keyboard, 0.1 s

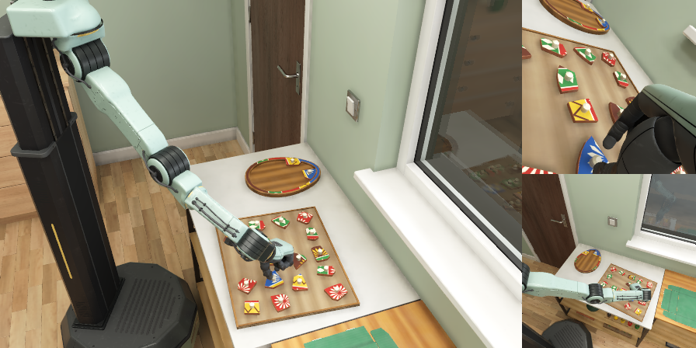R 20 1214 1100, 0 100 0, 60 0 80, 10, tips 19 36 148, 21 77 150, 8 53 89, -13 48 80. Base. Camera 2025, -1 60 80, 100 2 0

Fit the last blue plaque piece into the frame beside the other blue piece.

-
